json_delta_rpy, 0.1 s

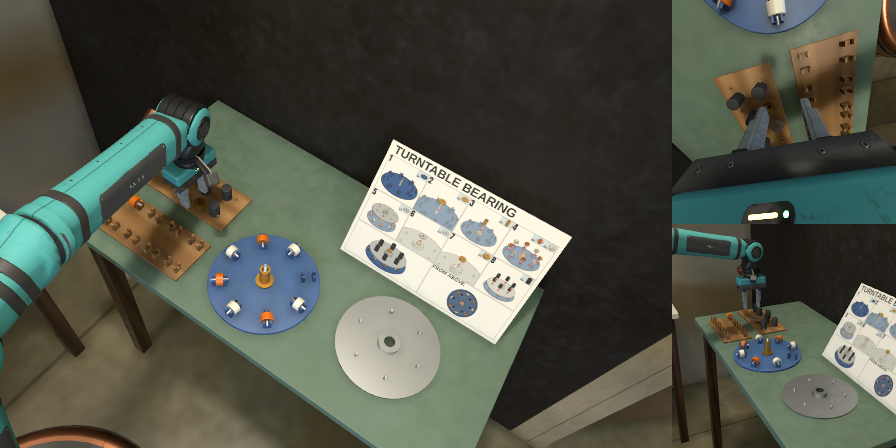R 704 189 921, 1 -1 -100, -100 -4 -1, 45. Camera 246 -393 1847, 53 26 -81, 60 -79 14

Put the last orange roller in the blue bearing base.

{"arm": {"position": {"x": -10.5, "y": 26.9, "z": -0.4}, "rotation": {"roll": 0.1, "pitch": 0.0, "yaw": 0.4}}}
